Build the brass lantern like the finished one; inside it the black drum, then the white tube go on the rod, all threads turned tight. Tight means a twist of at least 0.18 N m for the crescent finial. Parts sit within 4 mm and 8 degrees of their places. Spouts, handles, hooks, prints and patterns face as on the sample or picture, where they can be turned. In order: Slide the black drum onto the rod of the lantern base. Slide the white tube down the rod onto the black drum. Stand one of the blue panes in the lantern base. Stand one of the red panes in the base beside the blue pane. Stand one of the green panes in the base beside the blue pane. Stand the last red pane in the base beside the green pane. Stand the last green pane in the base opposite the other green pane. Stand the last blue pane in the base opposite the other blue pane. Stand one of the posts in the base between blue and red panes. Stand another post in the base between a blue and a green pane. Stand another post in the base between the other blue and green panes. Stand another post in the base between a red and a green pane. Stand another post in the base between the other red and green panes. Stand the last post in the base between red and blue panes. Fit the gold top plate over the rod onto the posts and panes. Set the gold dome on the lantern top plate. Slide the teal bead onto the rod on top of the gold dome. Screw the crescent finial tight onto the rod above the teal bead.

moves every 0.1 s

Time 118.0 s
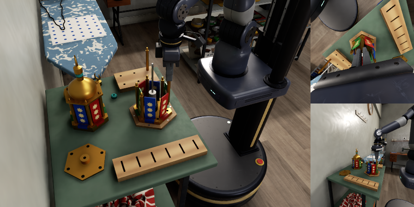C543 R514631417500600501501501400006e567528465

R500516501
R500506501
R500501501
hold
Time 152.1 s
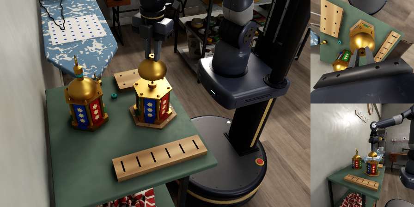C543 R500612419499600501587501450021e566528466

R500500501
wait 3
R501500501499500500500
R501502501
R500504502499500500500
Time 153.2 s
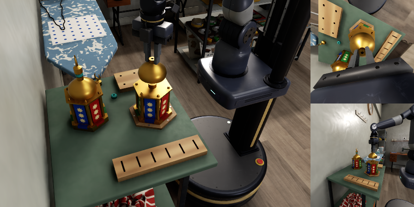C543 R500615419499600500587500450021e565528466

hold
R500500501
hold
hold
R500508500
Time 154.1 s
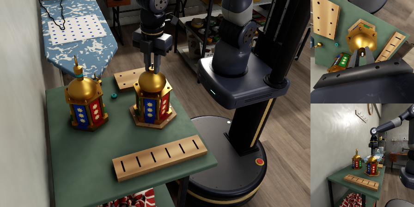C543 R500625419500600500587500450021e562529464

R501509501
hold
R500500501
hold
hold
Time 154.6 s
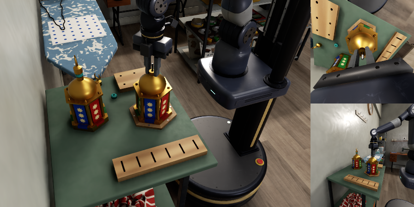C543 R500626419499600500587500450021e562529464

R500500500500500500511
hold
hold
R501499501
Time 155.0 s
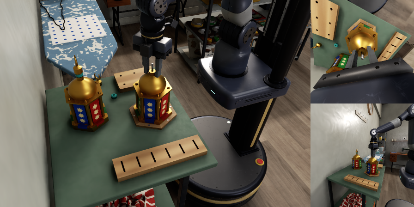C543 R500626419499600500587500450032e561529464

hold
hold
hold
R500491501
R500482503
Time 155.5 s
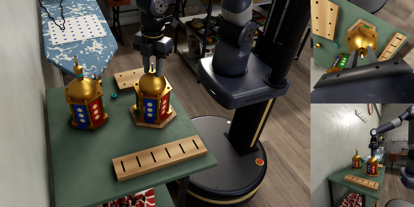C543 R500625419499600500587500450032e562529464

R500483511
R500490520500499500508
R499501531500496500500
R498509538500494500500
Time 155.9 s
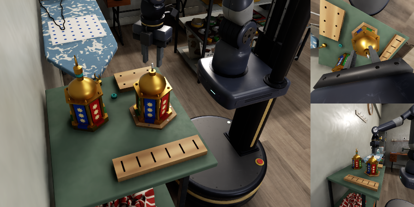C543 R500621427499600500588500453040e566528468

R495514536500494500500
R492517530501495500500
R486520522501495500500
R479522517500494500500
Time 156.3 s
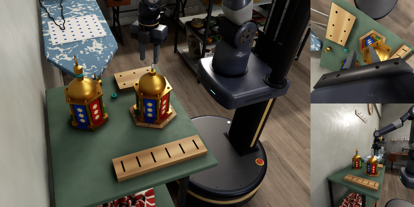C543 R497628440500600500592500460040e564528470

R473524511500493500500
R467526507501492501500
R462528501501492501500
R460529497500492500500
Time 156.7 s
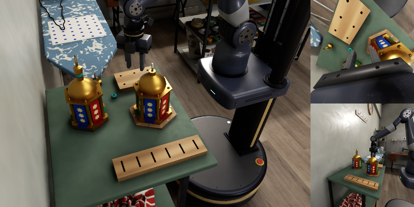C543 R483639443500600500596500471040e548533466

R460530496500492500500
R463532496500492501500
R469534496500493501500
R475534497500494501500
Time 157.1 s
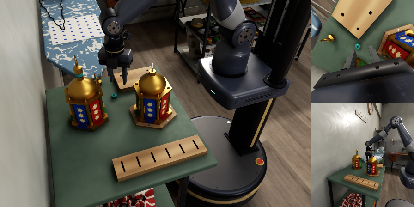C543 R467653441500600501598500482040e530543461

R484531498
R493525499
R498515500500499500500
R500506500
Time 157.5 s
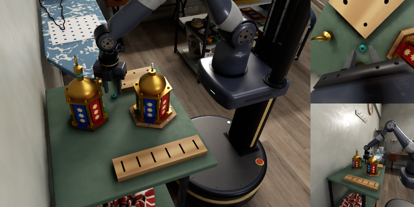C543 R462665440500600501599500486040e522550459

hold
hold
hold
R501506501
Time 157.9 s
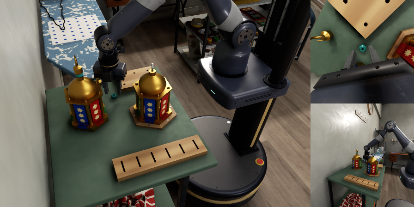C543 R462665440500600501599500486040e522550459

R501512501
R501513501
R501510500
hold
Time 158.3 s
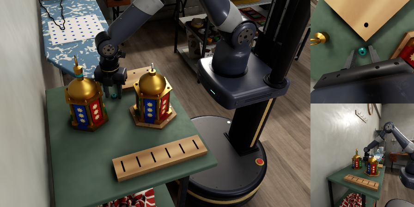C543 R462670440500600501599500486040e520553458

hold
R500499501
R500500501500501500460
hold
hold
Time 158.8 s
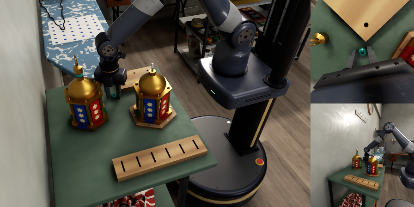C543 R462671440500600501599500485026e520553458

hold
hold
hold
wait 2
R501489501
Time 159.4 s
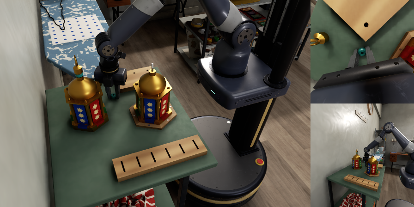C543 R462670440500600501599500485023e520553458

R501477500
R503464500500498501500
R505456499500496500500
R508451497500495500500
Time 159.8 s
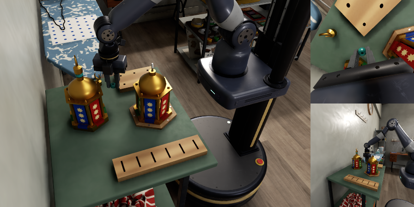C543 R463654440500600501599500489023e527546460

R511451494500494500500
R515454492500493500500
R518458491500493500500
R523462489500493500500
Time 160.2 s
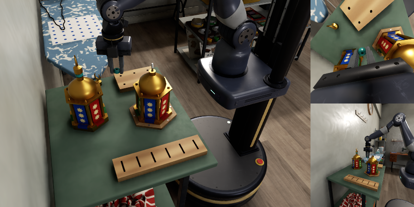C543 R470635436499600501600501499023e539538462

R527465487500493499500
R531467484500493499500
R534469482500493500500
R537470480499492500500
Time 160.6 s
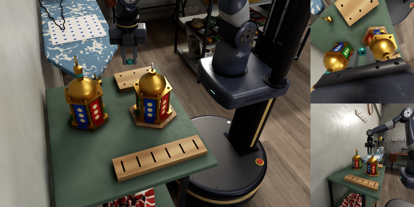C543 R484621429499600501600501510023e552532464

R538471480499493499500
R536475482500494499500
R532482484500496500500
R523493488500498500500
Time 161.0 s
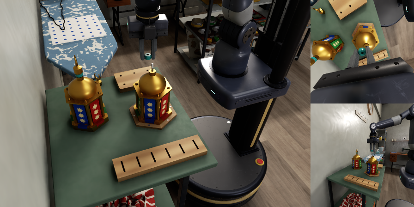C543 R498612421499600501598501517023e564529466

R514503493
R506506497
R502504499
R500502501
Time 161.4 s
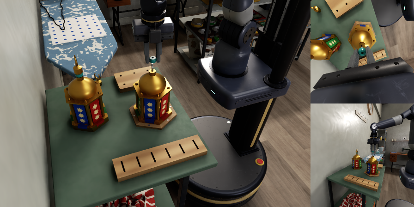C543 R501614419499600501598501517023e565528466

hold
R500500501
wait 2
R500501501
R499502501
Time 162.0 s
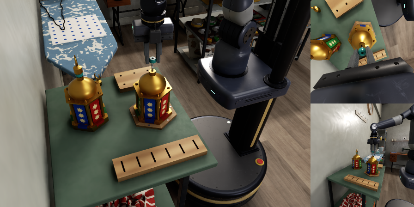C543 R501615419499600501598501517023e565528466

R499503501499500500500
R500504500
R501505501
R501505501
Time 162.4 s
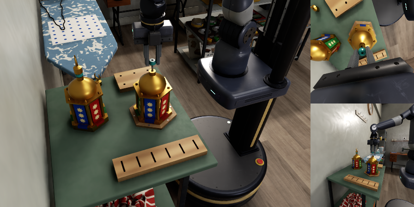C543 R500617419499600500598501517023e565528466

R500505501
R500505500
R500505501
R500504501
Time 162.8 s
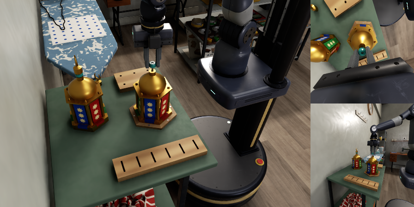C543 R500619419499600500598501518023e564529465

R500505501
R500505500
R501505501
R501505501
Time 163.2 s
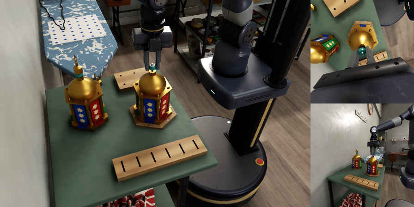C543 R500621419499600500598501518023e563529465

R500505501
R500504500
R500503501
hold
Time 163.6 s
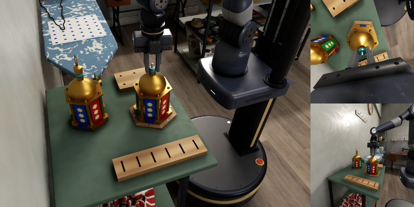C543 R500623419499600500598501518023e563529464

hold
hold
R500501501500500500511
hold
hold
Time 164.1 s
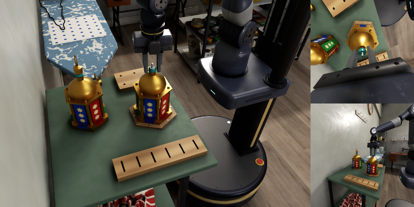C543 R500623419499600500598501518034e562529464

hold
hold
hold
R500489501
R499480503
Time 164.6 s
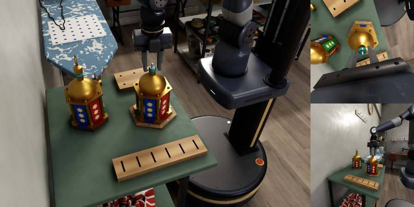C543 R500620419499600500598501518034e563529465

R495483512500499500500
R490493523500497500510
R484505532500493500500
R479514538500488500500
